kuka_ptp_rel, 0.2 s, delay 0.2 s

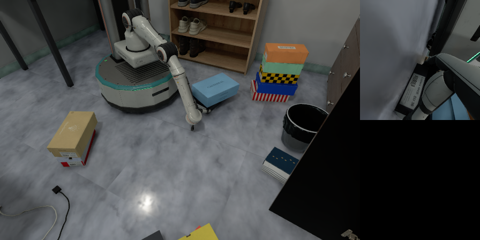R joints -3 99 52 -101 -114 -19, 465 233 38, -16 91 -39, -98 -18 -1, 136, tips 23 -28 168, 29 158 171, 5 161 170, -18 161 166, -40 152 143. Torso joints 6. Base. Camera 1367 -589 1060, -59 41 -70, 60 80 -2

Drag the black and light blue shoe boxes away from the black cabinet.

SET_base({forward -6.5, left 1.4, turn_left 0.66})
